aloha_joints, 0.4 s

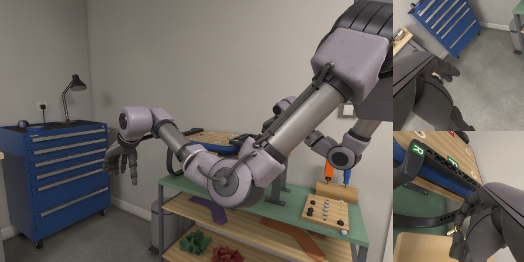R joints 16 5 111 -12 -89 3, 530 -351 1036, 3 -22 -98, 98 -18 7, 0, tips 15 34 109, 22 55 110, 5 44 68, -11 41 61, -27 39 55. L joints 24 24 90 24 -77 0, 592 425 995, 0 0 -100, -100 0 0, 96, tips 15 12 123, 26 -105 124, 5 -106 125, -16 -106 122, -40 -102 103. Torso joints 541. Base. Camera -58 693 1263, 74 -65 -17, -66 -76 2
[0.414, 0.426, 1.578, 0.423, -1.344, 0.004, 1.00, 0.015, 0.012, 0.123, 0.026, -0.105, 0.124, 0.005, -0.106, 0.125, -0.016, -0.106, 0.122, -0.040, -0.102, 0.103, 0.284, 0.082, 1.945, -0.212, -1.545, 0.054, 0.00, 0.015, 0.034, 0.109, 0.022, 0.055, 0.110, 0.005, 0.044, 0.068, -0.011, 0.041, 0.061, -0.027, 0.039, 0.055, 0.541, 0.000, 0.000, 0.000]

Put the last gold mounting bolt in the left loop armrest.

[0.413, 0.427, 1.579, 0.426, -1.345, 0.005, 1.00, 0.015, 0.012, 0.123, 0.026, -0.105, 0.124, 0.005, -0.106, 0.125, -0.016, -0.106, 0.122, -0.040, -0.102, 0.103, 0.366, 0.050, 1.787, -0.190, -1.453, 0.041, 0.00, 0.016, 0.037, 0.108, 0.022, 0.053, 0.108, 0.005, 0.043, 0.069, -0.011, 0.041, 0.060, -0.027, 0.039, 0.055, 0.541, 0.000, 0.000, 0.000]
